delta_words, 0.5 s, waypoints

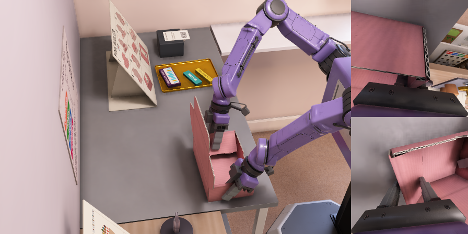R 130 1134 1102, -14 95 -29, 18 -26 -95, 53. L 159 1161 893, -53 84 -10, 18 0 -98, 13. Camera 1186, 0 68 74, 100 0 0

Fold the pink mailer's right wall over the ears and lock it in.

R left 9 down 23 away 6 tipaway 14 cw 1 tipleft 10 close 17 L left 2 down 2 away 1 tipleft 1 close 4
